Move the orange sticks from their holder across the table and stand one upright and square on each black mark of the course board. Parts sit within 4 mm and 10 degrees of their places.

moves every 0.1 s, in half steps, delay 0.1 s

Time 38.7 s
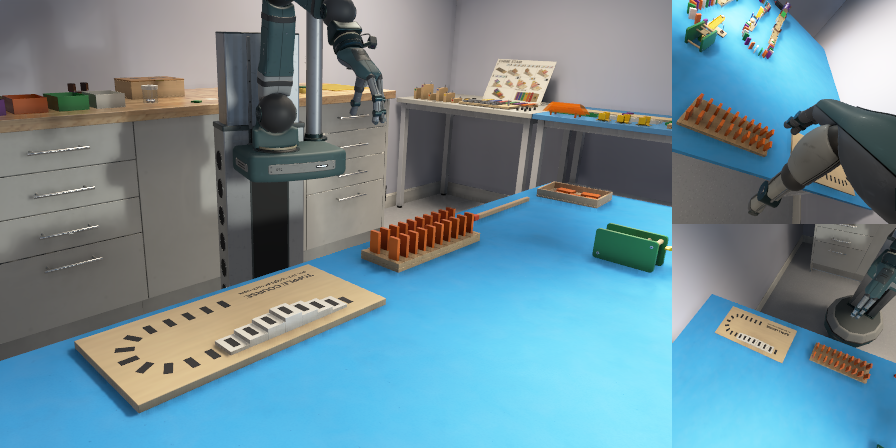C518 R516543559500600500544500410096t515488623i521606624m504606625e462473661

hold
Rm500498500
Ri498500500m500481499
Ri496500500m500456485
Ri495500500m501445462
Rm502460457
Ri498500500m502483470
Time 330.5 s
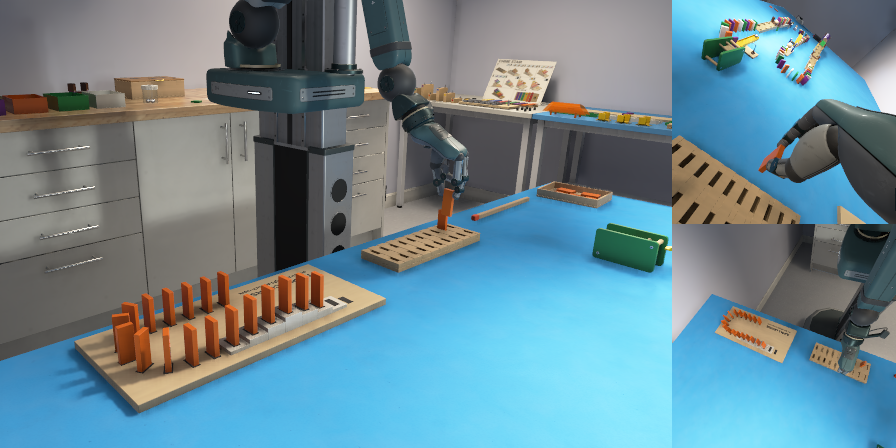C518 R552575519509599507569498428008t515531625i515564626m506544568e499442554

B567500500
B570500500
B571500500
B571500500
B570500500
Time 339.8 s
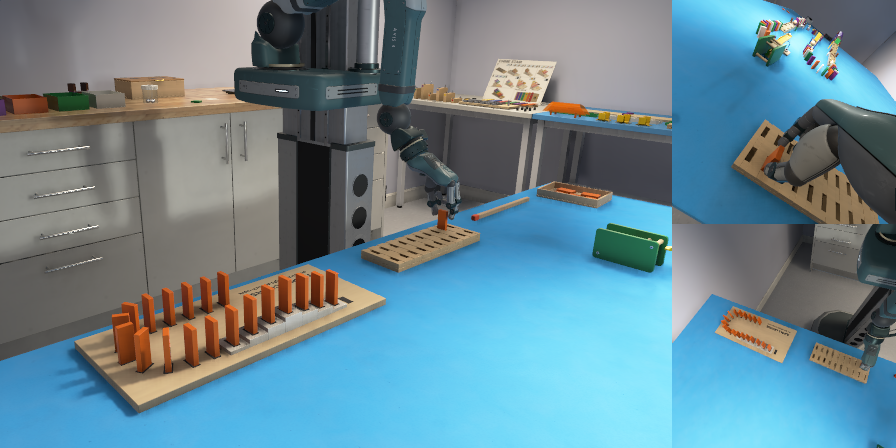C518 R561596556513599510569498428011t515529625i515566626m506543574e528457572

Rt500505500i500493500
Rt500502499i500496499
Rt500505498i500495498m500500498
Ri501496498m500500497
Rm500500497
Rt500504499m500500497
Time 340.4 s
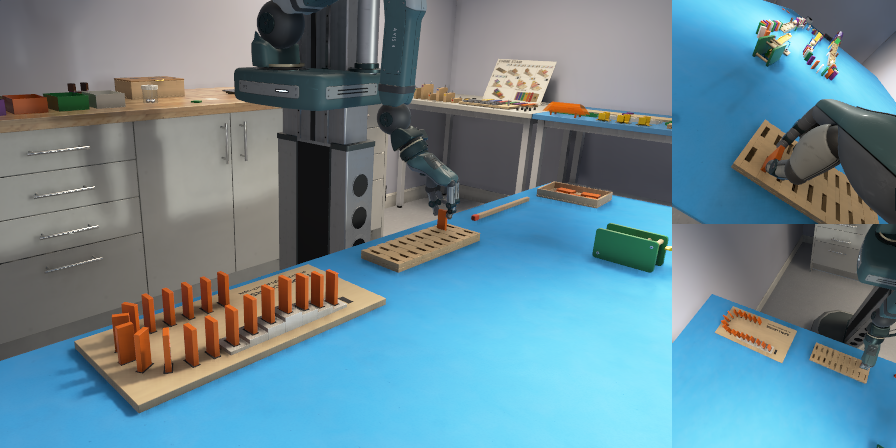C518 R561596556513599510569498428008t515530624i515563626m506544572e528457572

hold
hold
R500486500
R500470500m500500498
R498454501
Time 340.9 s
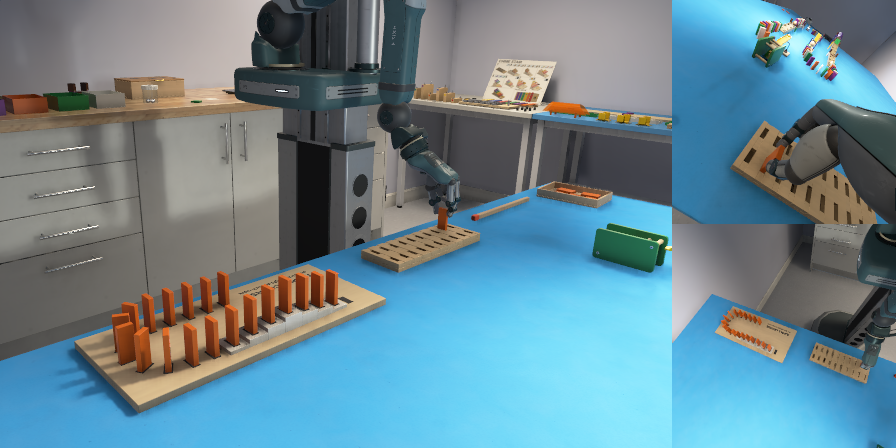C518 R561592556513599510569498428009t515530624i516563625m507544569e527454573

R498446501
R500442500
R502444499500500500500
R507454496
R515466491
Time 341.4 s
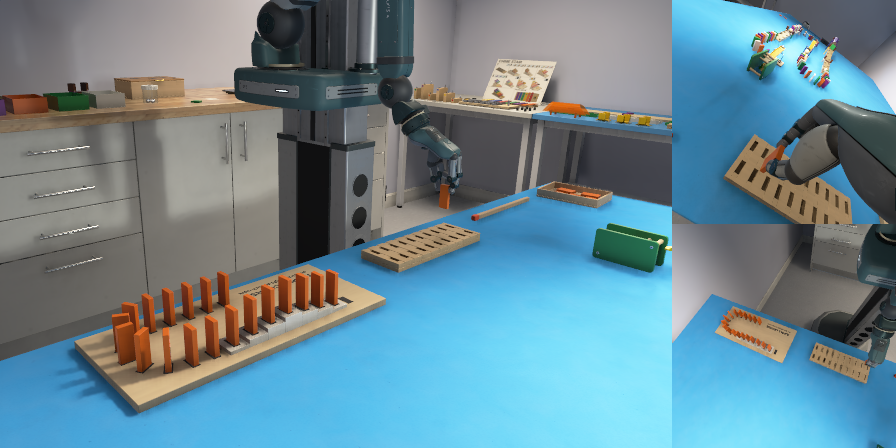C518 R562578556513599510569498427009t515530624i516563625m507544568e519441578

R530482480
R544494472
R553500464
R556500462
R550498466
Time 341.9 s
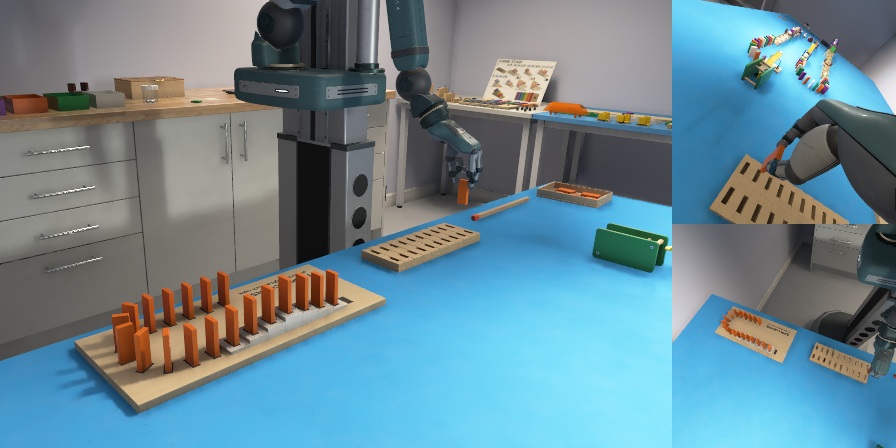C518 R575577547513599511569499428009t515530624i516563625m507544568e520442577

R536498474
R520500486
hold
hold
hold
B502500500
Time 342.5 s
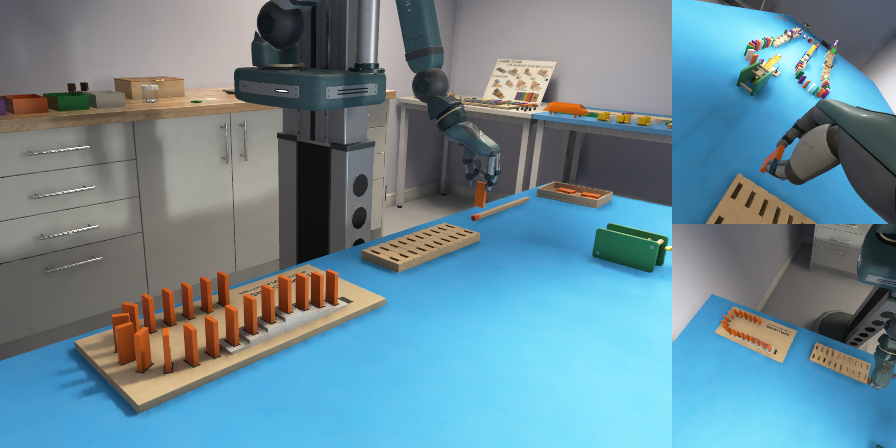C518 R578577545513599510569499428009t515530624i516563625m507544568e522444577

B508500500
B518500500
B528500500
B537500500
B545500500
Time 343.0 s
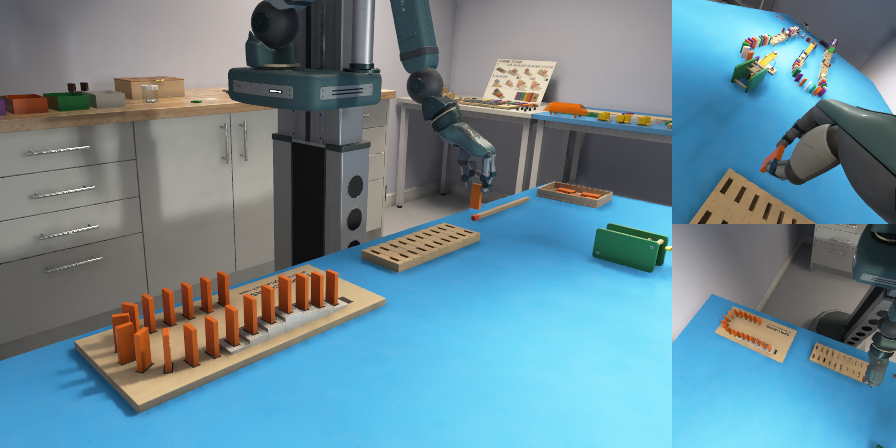C518 R572577539513599510569498428009t515530624i516563625m507544568e514444568

B553500500
B559500500
Rt501504499i500496499 B564500500
B567500500
B570500500
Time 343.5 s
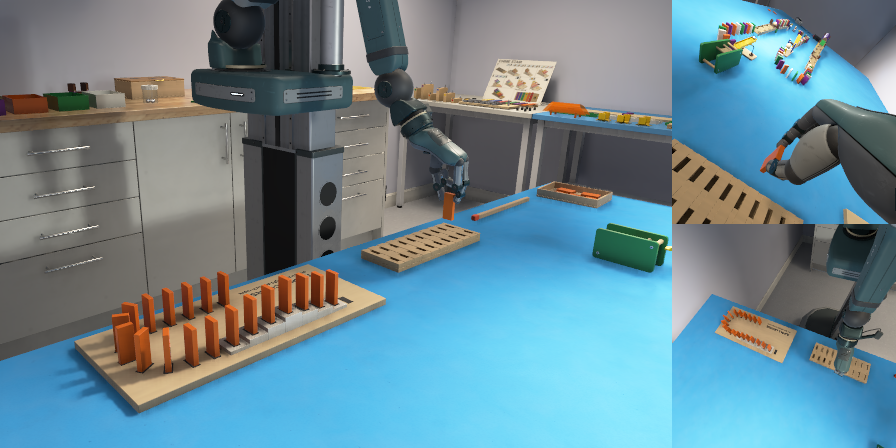C518 R550577514513599510569498428009t515530624i515563625m507544568e493444545

B571500500
B571500500
B570500500
B567500501
B562500501
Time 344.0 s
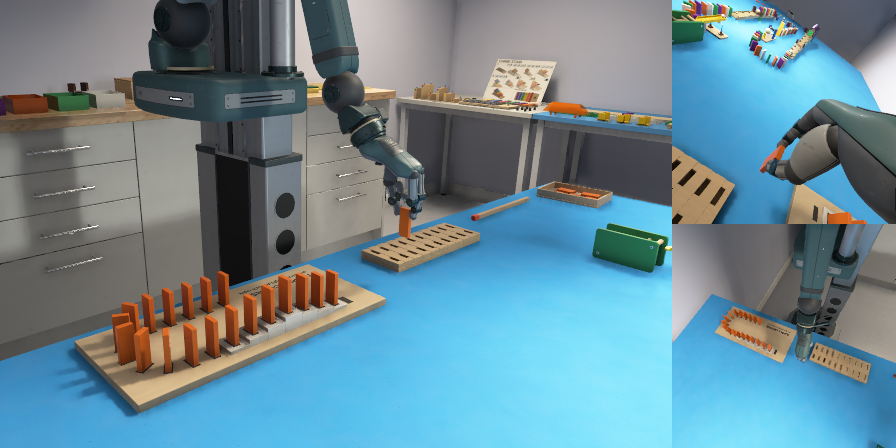C518 R527577489513599510569498428009t516530624i515563625m507544568e468444518

B556500500
B549500500
B542500500
B533500500
B524500500
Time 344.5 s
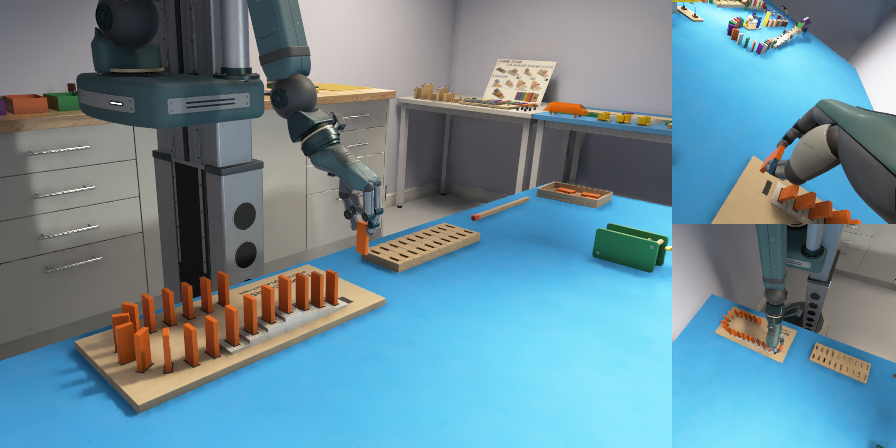C518 R509577469513599510569498428009t516530624i515563625m507544568e452444500

B514500500
hold
hold
hold
hold
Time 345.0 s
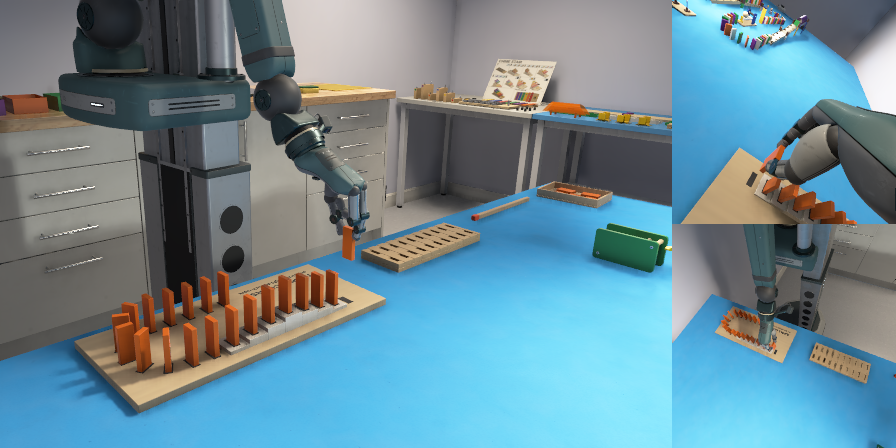C518 R506577466513599510569498428009t516530624i515563625m507544568e449444497

hold
hold
R496516498
R494538494498500501500
R495564496
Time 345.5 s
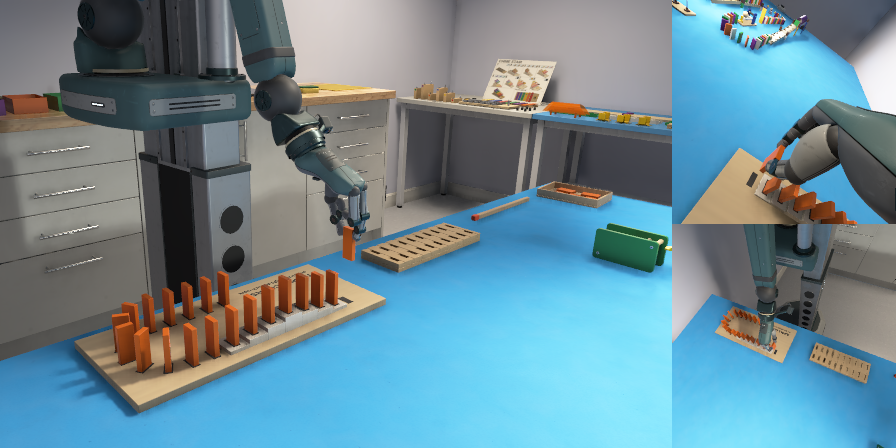C518 R505581465513599510569498428009t516530624i515563625m507544568e451447496

R497578499
R498564501
R498540501499500498500
R500520500
R500510500
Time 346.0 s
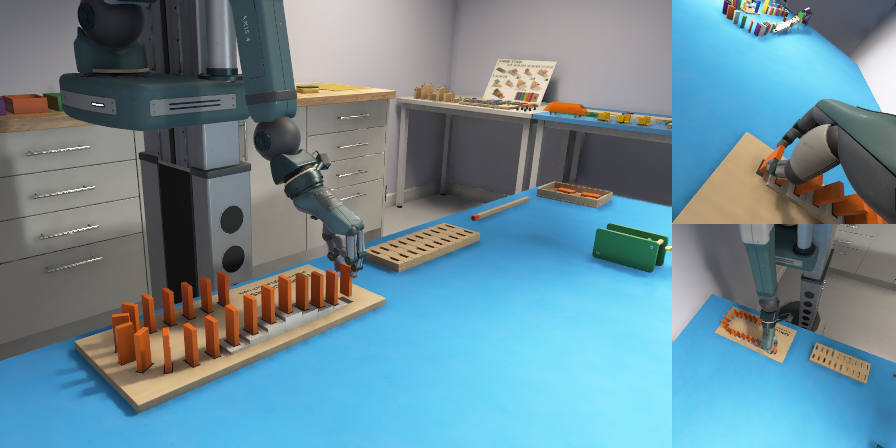C518 R505594465513599510569498428009t516530624i515563625m507544568e456459492

R500504500
hold
hold
Rt500503499i501497499
Rt500501500i500499500
Rt500499500i500501500
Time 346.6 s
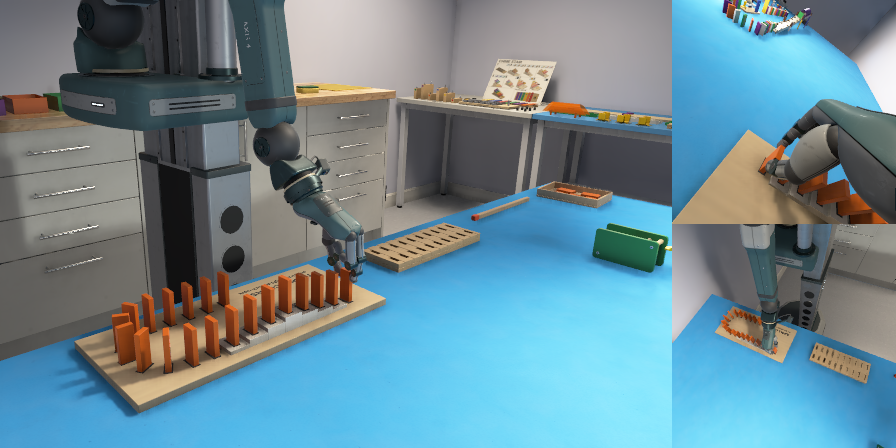C518 R505595465513599510569498428009t515529624i515563625m507544568e457459492

Rt500497500i500503500
Rt500495500i500505500
hold
Rm500500502
Rm500501503
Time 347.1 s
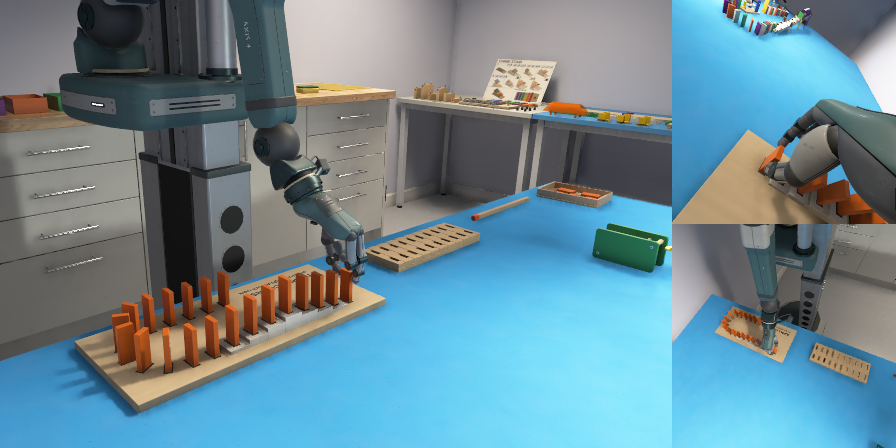C518 R505595465513599510569498428016t515525624i515568626m507544568e457459492

Rm500501503
R498486501m500500502
R498468501m500500502
R500440500m500500502
R500416500m500500502
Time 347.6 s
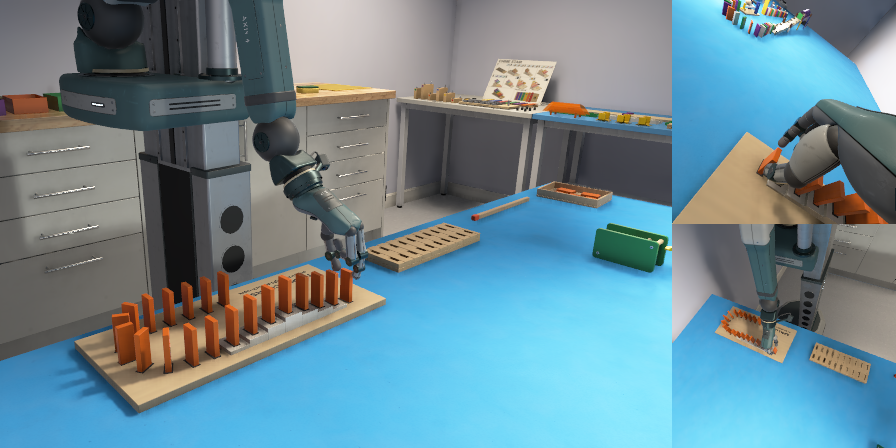C518 R505590465513599509569498428017t515524624i515569626m507544572e454453493

R500406500
R500410500t500495500i500506500m500500501
R505432492t500485500i500515500
R512458486
R525482471501502502500
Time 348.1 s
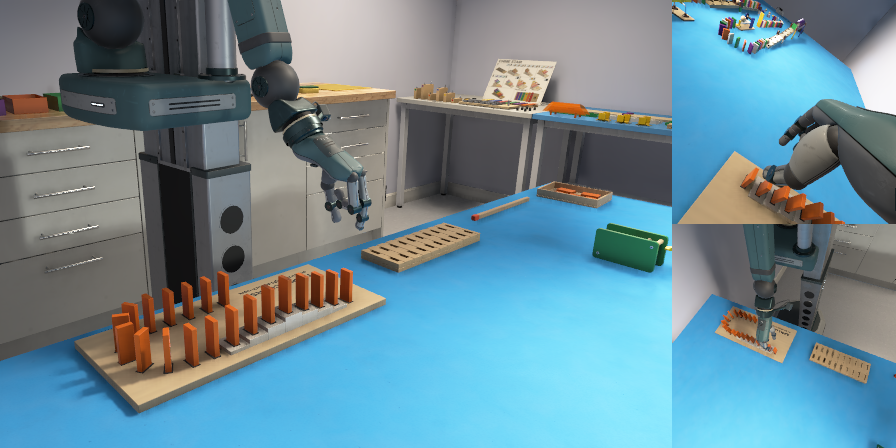C518 R506569464513599509569497428031t515515625i515579626m507544574e445439499

R535494461
R545500447500504500500
R552500439
R553500436500504500500
R548500439500504500500
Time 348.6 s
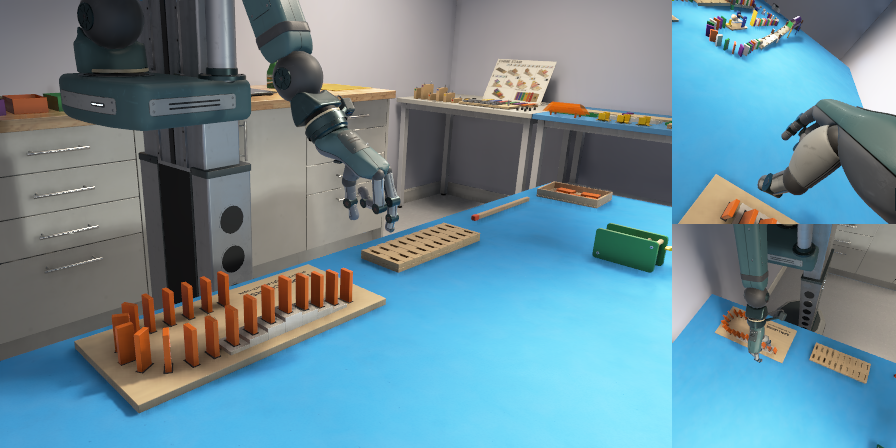C518 R517568452513599509567498426040t515509624i515584626m507544574e448445495

R537500452
R526498466499502498500
R514498480
hold
hold
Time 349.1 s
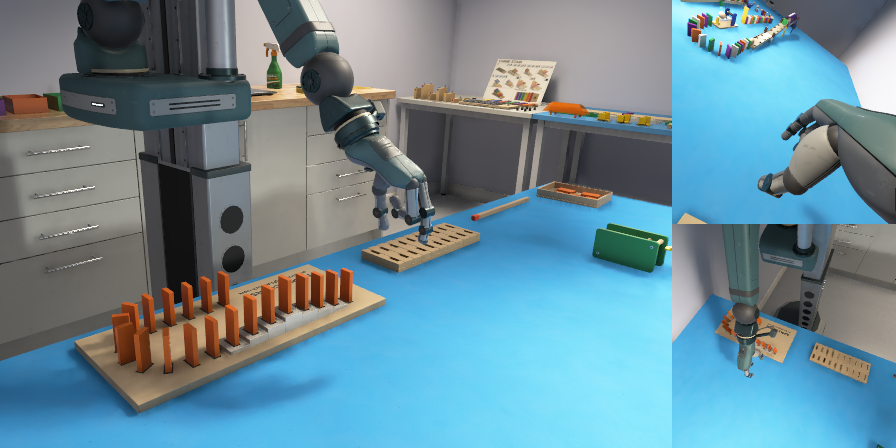C518 R525568442513599509566498424040t515509624i515584626m507544574e450450492

hold
hold
hold
hold
hold
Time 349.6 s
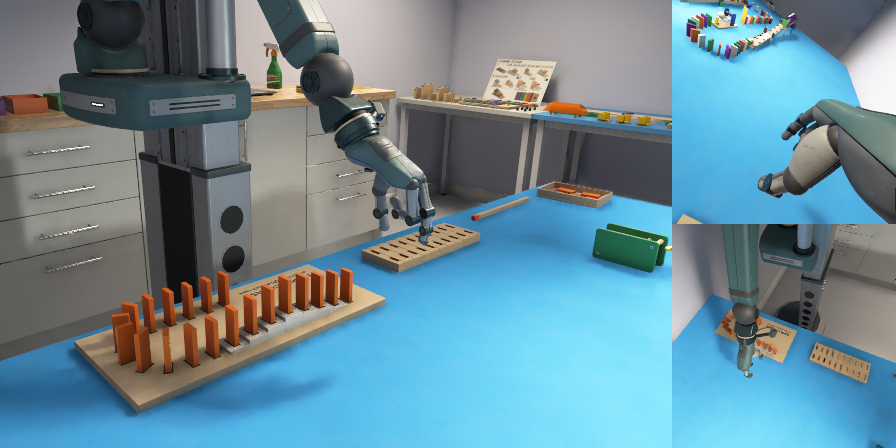C518 R525568442513599509565498424040t515509624i515584626m507544574e450450492

hold
hold
hold
hold
hold
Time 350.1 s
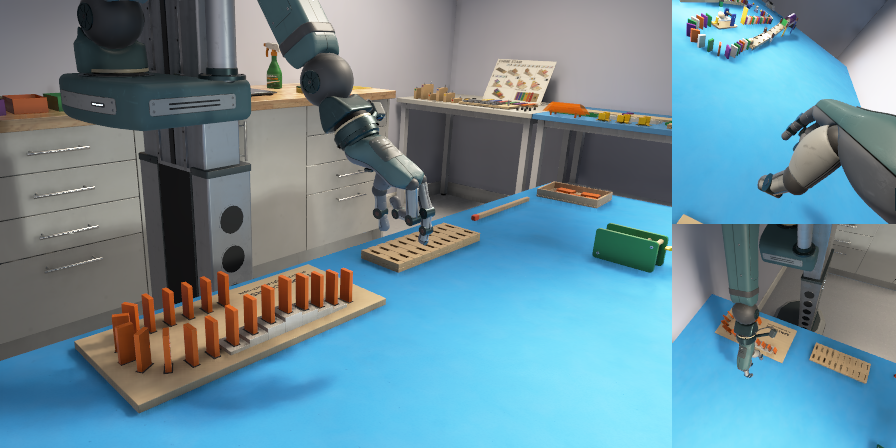C518 R525568442513599509566498424040t515509624i515584626m507544574e450450492

done
